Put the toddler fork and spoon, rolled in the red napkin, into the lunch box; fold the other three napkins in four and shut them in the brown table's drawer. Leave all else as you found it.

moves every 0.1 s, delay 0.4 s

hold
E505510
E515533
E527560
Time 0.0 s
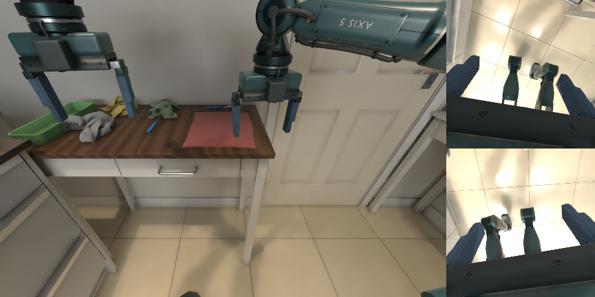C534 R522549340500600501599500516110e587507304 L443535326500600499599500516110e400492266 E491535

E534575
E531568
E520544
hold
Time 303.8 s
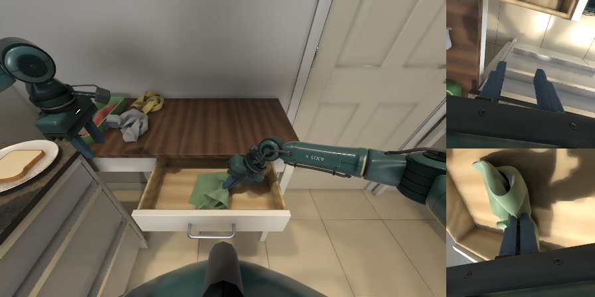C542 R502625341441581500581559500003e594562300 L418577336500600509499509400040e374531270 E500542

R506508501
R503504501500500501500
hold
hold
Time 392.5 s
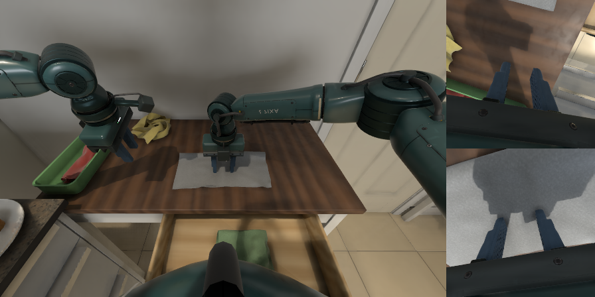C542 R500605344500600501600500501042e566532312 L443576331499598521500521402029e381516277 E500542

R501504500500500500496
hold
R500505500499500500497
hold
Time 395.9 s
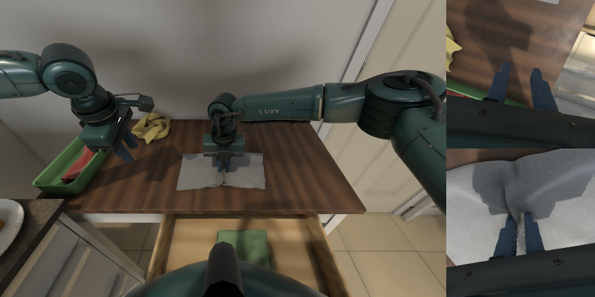C542 R500605344499600501600500501012e566532312 L443576331499598521500521402029e381516277 E500542

R500505499500500500505
hold
hold
hold
R501504499499500499504
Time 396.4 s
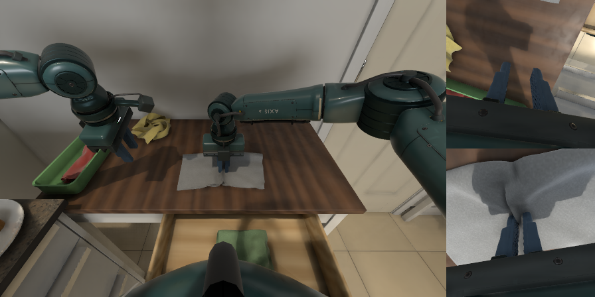C542 R500605344499600501600500501009e566532312 L443576331499598521500521402029e381516277 E500542

hold
R501505500499500500504
hold
hold
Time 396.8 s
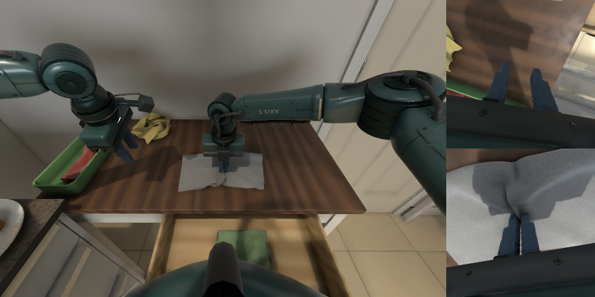C542 R500605344499600501600501501003e566532312 L443576331500598521500521402029e381516277 E500542

hold
R501504499
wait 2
R501500499
R501496499
R500489500
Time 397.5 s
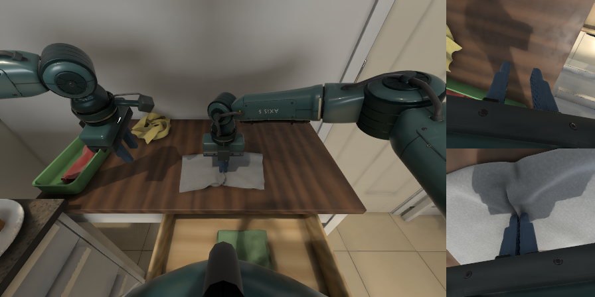C542 R500605344499600500600501501002e566532312 L443576331500598521500521402029e381516277 E500542

R500483500
R500481500
R500481500500500499500
R499481500
R499483500
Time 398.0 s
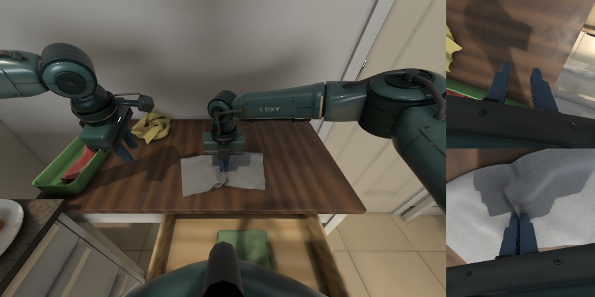C542 R500603343500600500600500501002e566531312 L443576331499598521500521402029e381516277 E500542

R500486500500499500500
R500490500
R500495500
hold
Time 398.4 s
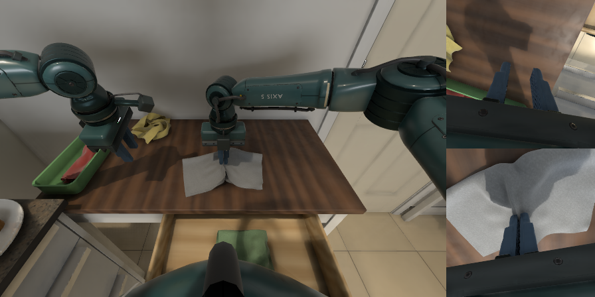C542 R500595343500600500600500501002e566527311 L443576331500598521500521402029e381516277 E500542

hold
R500500500
hold
R500495500
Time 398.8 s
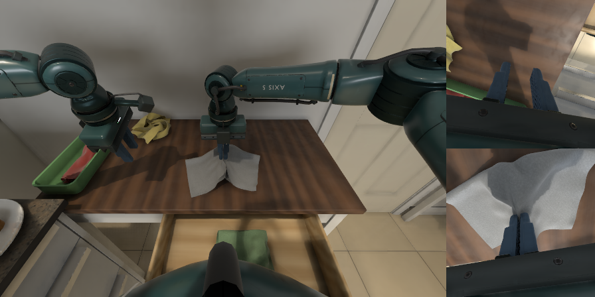C542 R500590343501600500600499502002e566525311 L443576331500598521500521402029e381516277 E500542

R500489500
R500483500
R500478500
R500475500
R500472500
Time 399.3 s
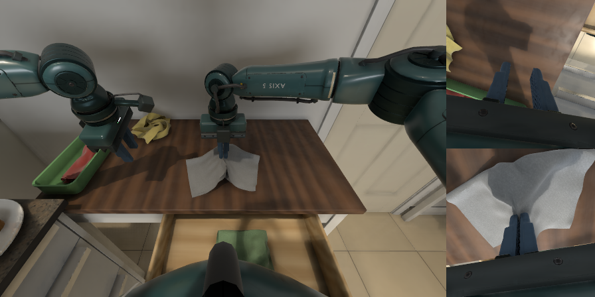C542 R500589343501600500600499502002e566525311 L443576331499598521500521402029e381516277 E500542

R500471499
R500470500e498484496
R499472500e497485496
R499475500e497488496
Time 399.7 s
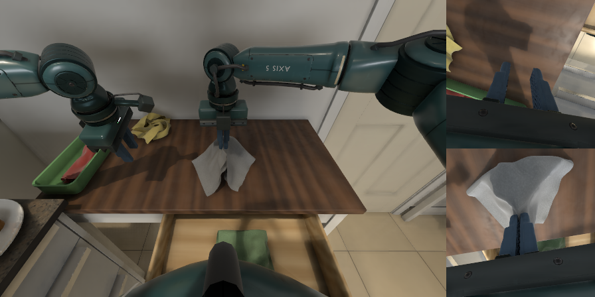C542 R500579343500600500600500502002e567520310 L443576331500598521500521402029e381516277 E500542

R500480500e499491496
R500484500
R500490500
hold
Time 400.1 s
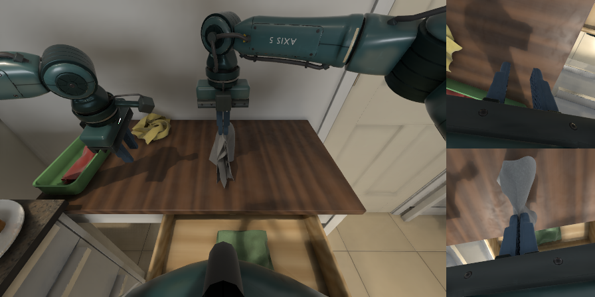C542 R500567343500600500600499502002e566515308 L443577331499598521500521402029e381516277 E500542

hold
hold
R500500500500501501500
hold
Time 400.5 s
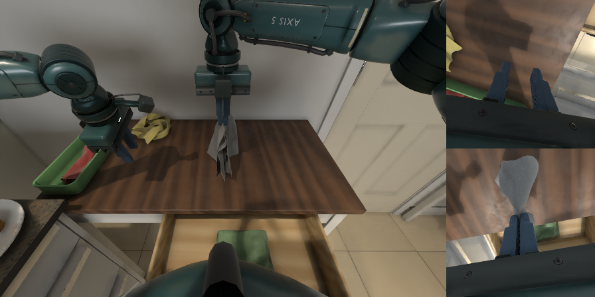C542 R500560343501600500600499502002e565511307 L443577331500598521500521402029e381516277 E500542

hold
hold
hold
hold
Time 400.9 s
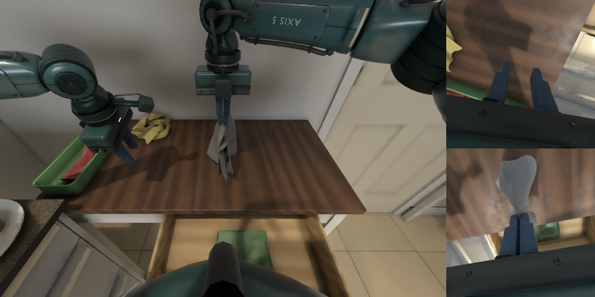C542 R500560343500600500600500501002e565511307 L443577331500598521500521402029e381516277 E500542

hold
hold
hold
hold
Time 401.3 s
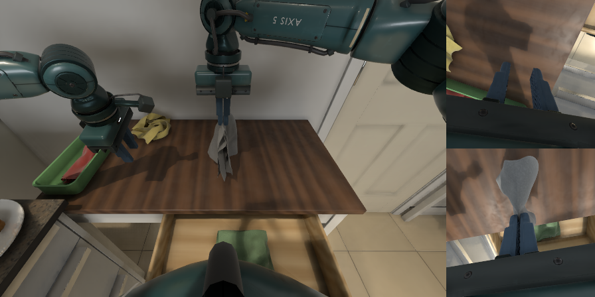C542 R500560343500600500600500501002e565511307 L443577331500598521500521402029e381516277 E500542

hold
hold
hold
hold
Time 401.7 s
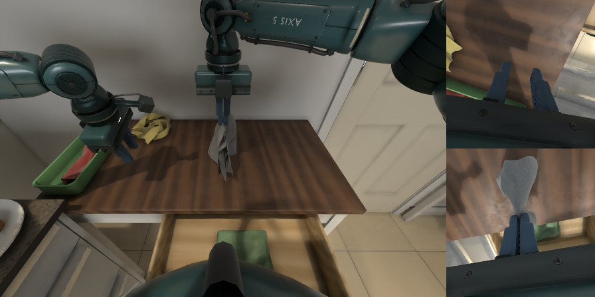C542 R500560343500600500600500501002e565511307 L443577331500598521500521402029e381516277 E500542

B499500500
B491500500
B477500500
B461500500
B451500501
R500499498 B448500501
B452500500
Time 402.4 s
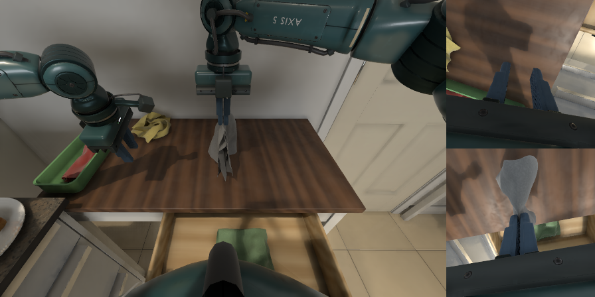C542 R500561343500600500600500501002e565511307 L443577331499598521500521402029e381516277 E500542

B462500500
B477500500
hold
hold
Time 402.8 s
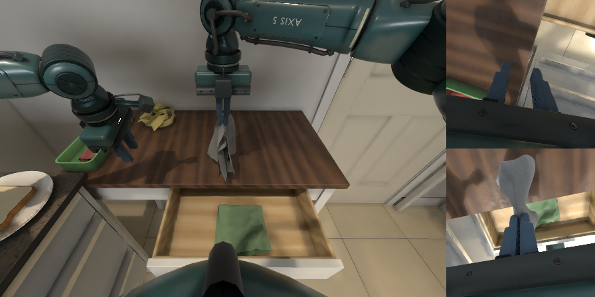C542 R500560343500600500600500501002e566511310 L443577331500598521500521402029e381516280 E500542

hold
hold
hold
hold
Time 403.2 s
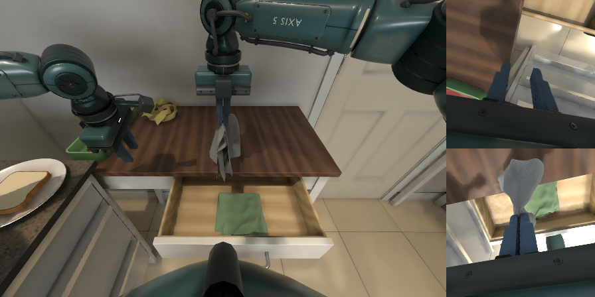C542 R500560343500600501600500501002e566511307 L443576331500598521500521402029e381516277 E500542

hold
R494500496501500501500 L494498502
R486501492501500502500 L487496504
R479502488502500502500 L480495506
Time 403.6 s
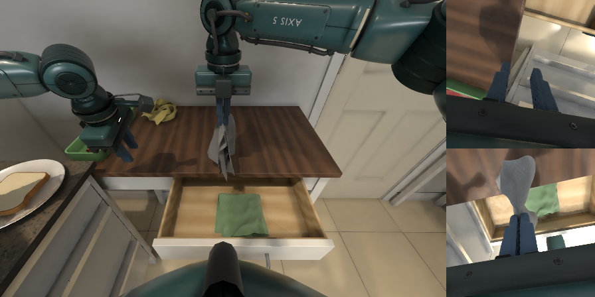C542 R500561343500600500600500501002e566511307 L443577331500598521500521402029e381516277 E500542

R476502486502501502500 L476494508
R472502484502501503500 L473492509
R470503482 L471492510
R468504481501500502500 L470492510
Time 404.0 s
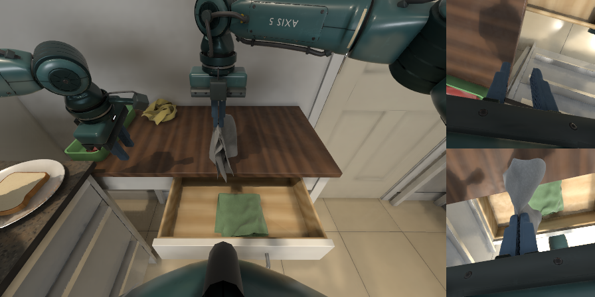C542 R496561341498600501600502501002e565511307 L439575332500598521500521402029e380517275 E500542

R468504481502500503500 L470492510500500500500
R469503483502500503500 L472493510e496501492
R471503485502501502500 L475494510500500500500e498499495
R472505487502501503500 L479495510
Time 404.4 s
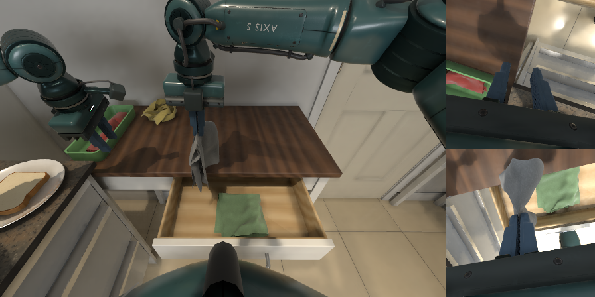C542 R483562333495600504600505500002e558511307 L427572336500598521500521402029e376519270 E500542

R474508488502500503500 L482496510
R474509488502500503500 L483496510
R474510489 L483497510
R475511490501500502500 L484497509
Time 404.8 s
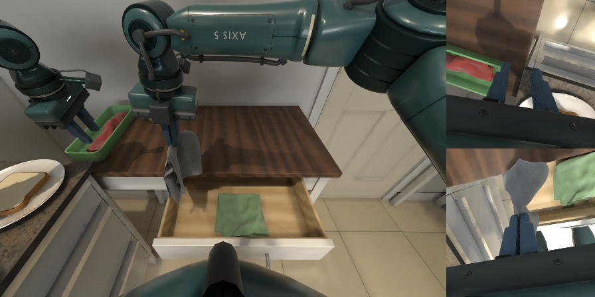C542 R470564326492599507600508500002e549511307 L415569341500598521500521402029e374521266 E500542

R478512491502500503500e483503497 L486497509
R482513492502500503500e487502497 L489497507
R486515493502500503500 L492498505
R492524495 L495499503
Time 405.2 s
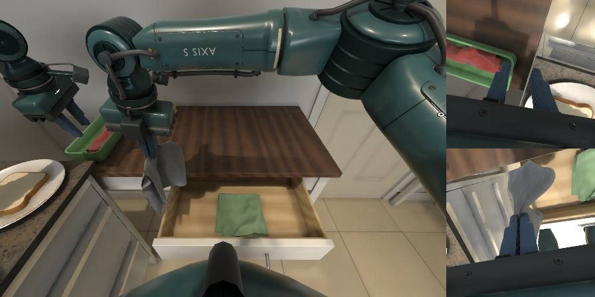C542 R458568321488599509599512500002e541512306 L408568345500598521500521402029e374521267 E500542

R498531496500500501500
R500532498500500501500
R500528498500500502500
R500517498
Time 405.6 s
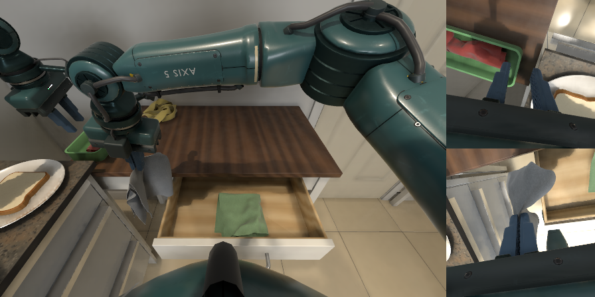C542 R451575318484598512599516500002e535514305 L403567348500598521500521402029e374521267 E500542

hold
hold
hold
hold
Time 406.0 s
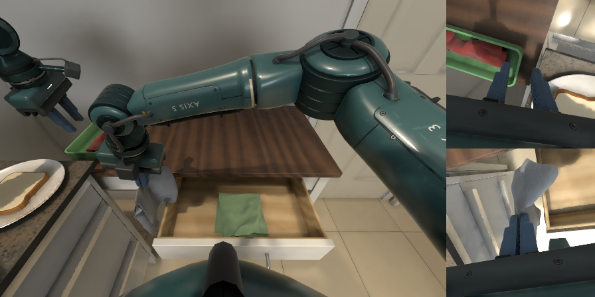C542 R451588317483598512598517500002e534520307 L403567348500598521500521402029e374521267 E500542

hold
R500500501
hold
hold
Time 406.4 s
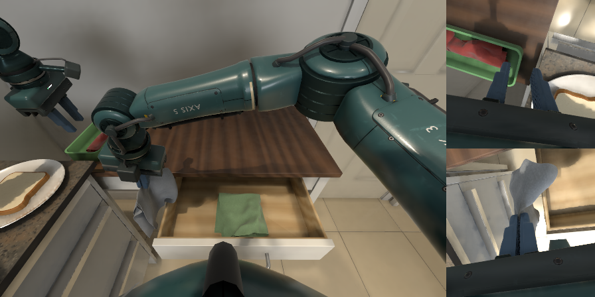C542 R451588317483598512598518500002e534520307 L403567348500598521500521402029e374521267 E500542

hold
hold
hold
hold
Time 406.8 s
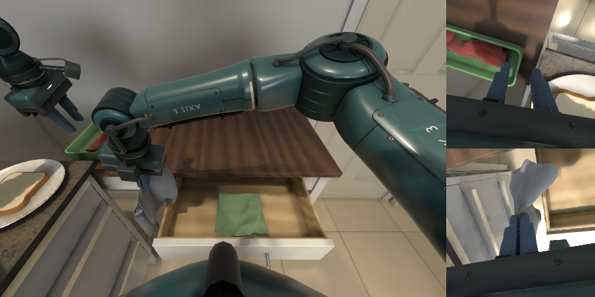C542 R451588317483598512598518500002e534520307 L403567348500598521500521402029e374521267 E500542

hold
R500489501500500501500
R499478501
R498474501500500502500 L500500500
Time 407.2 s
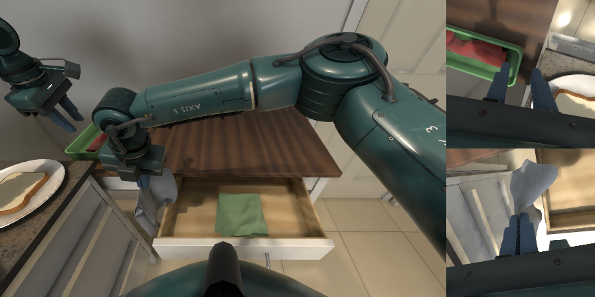C542 R451588317483598512598518500002e534520307 L403567348500598521500521402029e374521267 E500542

R496477502
R491486502500500502500
R484496501500500503500
R481501501
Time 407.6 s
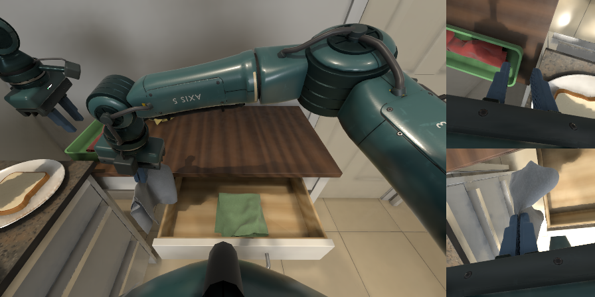C542 R451582317481598512598519500002e535518307 L403567348500598521500521402029e374521267 E500542

R483504501500500502500
R490512501
R497520500501500501500
R500523500
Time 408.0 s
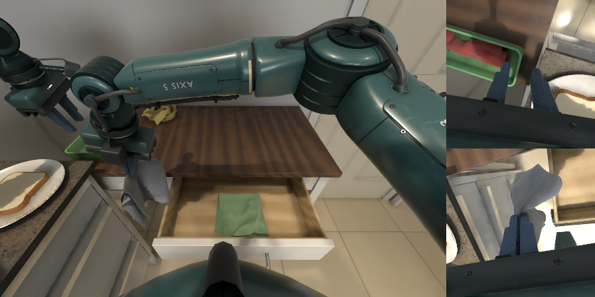C542 R446577318478597512598522500002e533517306 L403567348500598521500521402029e374521267 E500542

R500522500
R500514500
hold
hold
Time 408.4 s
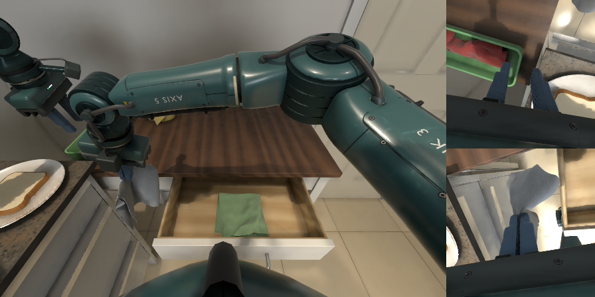C542 R442583318477596513597524500002e529520305 L403567348500598521500521402029e374521267 E500542

hold
hold
hold
hold
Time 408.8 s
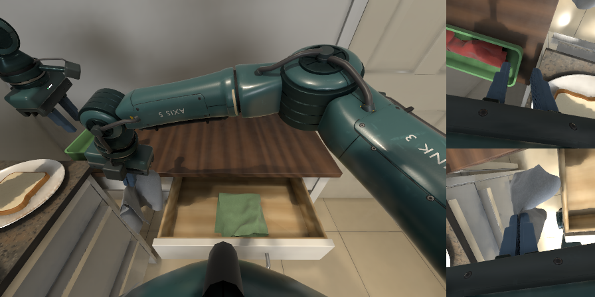C542 R442588318477596513597524500002e529523306 L403567348500598521500521402029e374521267 E500542

hold
hold
hold
R503500501498500498500
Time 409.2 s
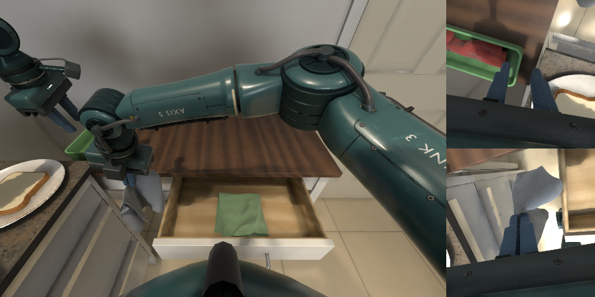C542 R442588318477596513597524500002e529523306 L403567348500598521500521402029e374521267 E500542

R505500502496500495500
R507500502496500493500
R508500502496499493500
R509500503496499493500
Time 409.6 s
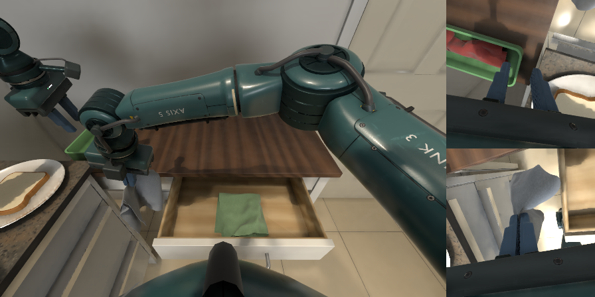C542 R442588318477597512597523500002e529523306 L403567348500598521500521402029e374521267 E500542

R509500504496499493500
R507500503496500494500
R505500502496500494500
R503500501
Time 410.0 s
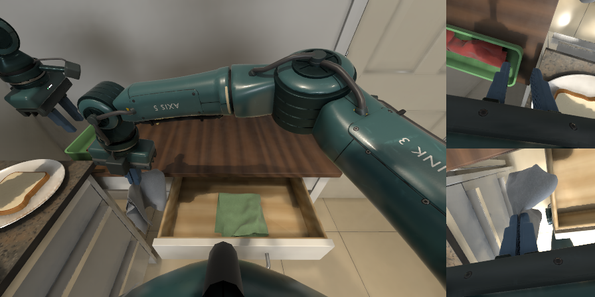C542 R445588320487599506599513499002e527524305 L403567348500598521500521402029e374521267 E500542

R501500500
hold
hold
hold
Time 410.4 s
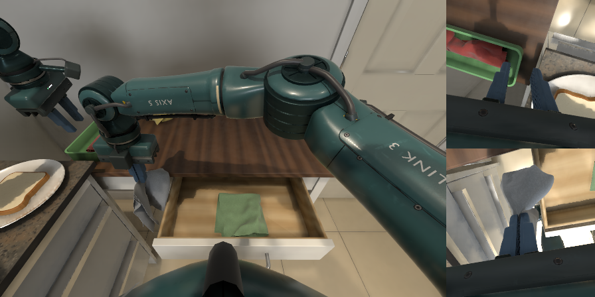C542 R448588321496600500600504499002e524526304 L403567348500598521500521402029e374521267 E500542

hold
hold
R501494499498500499500
R502487498496499498500
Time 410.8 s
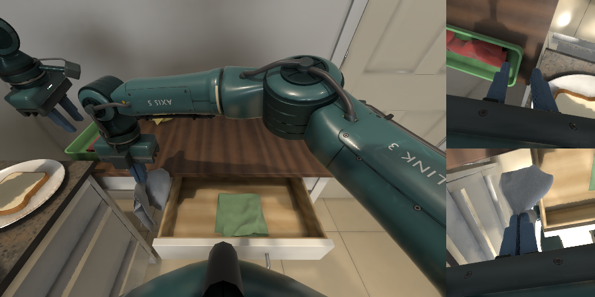C542 R448588321496600500600504499002e524526304 L403567348500598521500521402029e374521267 E500542

R502482498495499498500
R502480499495500498500
R502480499495500498500
R503482498495500498500e498507500
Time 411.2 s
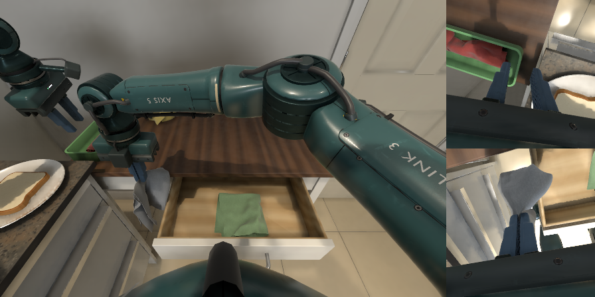C542 R449586320497600498600503499002e523525304 L403567348500598521500521402029e374521267 E500542

R506487498495500498500e500513503
R509492500494500497500e500505500
R511494500494500497500e502499500
R511494499494500497500e502500501
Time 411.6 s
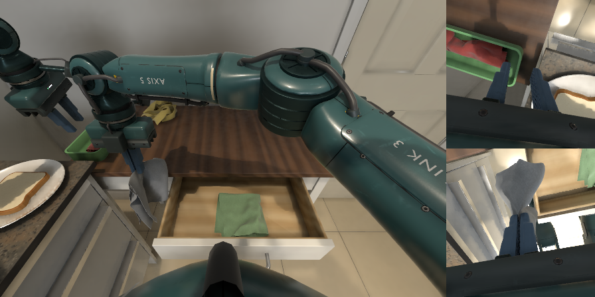C542 R450578320500600491600500500002e522523302 L403567348500598521500521402029e374521267 E500542

R511495499494500497500
R509496499494500497500
R505498499496500498500
hold
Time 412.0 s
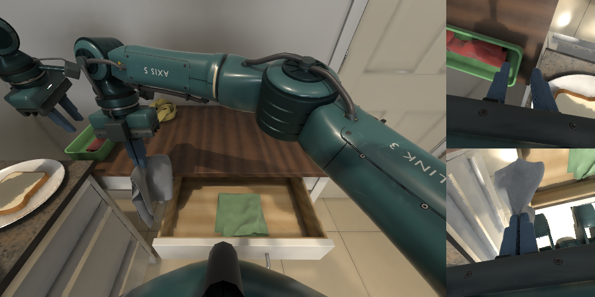C542 R454574319503598482600496500002e522526303 L403567348500598521500521402029e374521267 E500542

hold
hold
hold
hold
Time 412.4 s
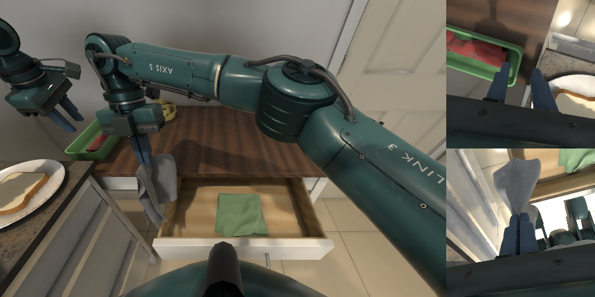C542 R457572319507597475600493500002e522526303 L403567348500598521500521402029e374521267 E500542

hold
hold
hold
hold
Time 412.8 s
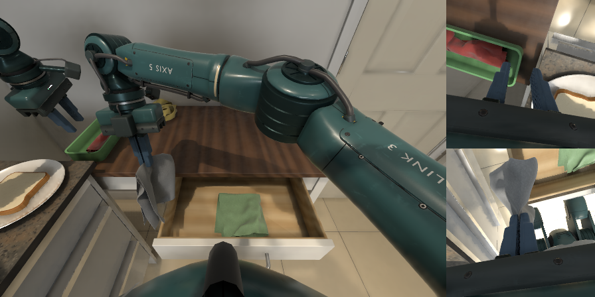C542 R457572319507597475600493500002e522527303 L403567348500598521500521402029e374521267 E500542

hold
hold
hold
hold
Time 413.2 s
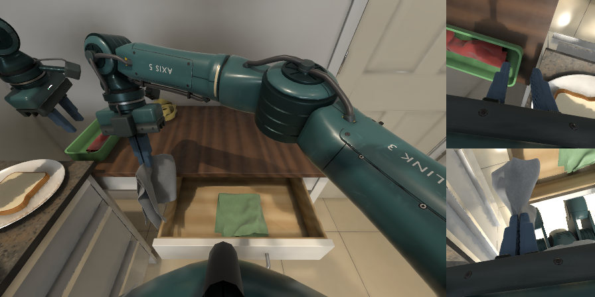C542 R457572319507597475600493500002e522527303 L403567348500598521500521402029e374521267 E500542

hold
hold
hold
hold
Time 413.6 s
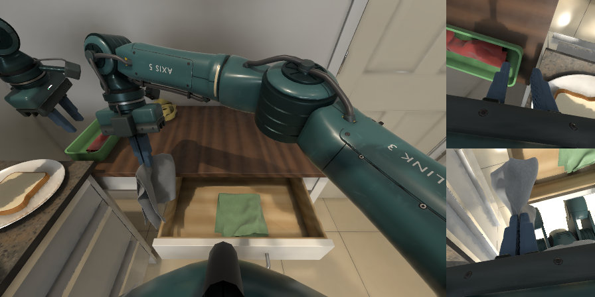C542 R457572319507597475600493500002e522526303 L403567348500598521500521402029e374521267 E500542

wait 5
R496501502502500502500
R491502504504501505500
R488503504505501507500
R486504504505500507500
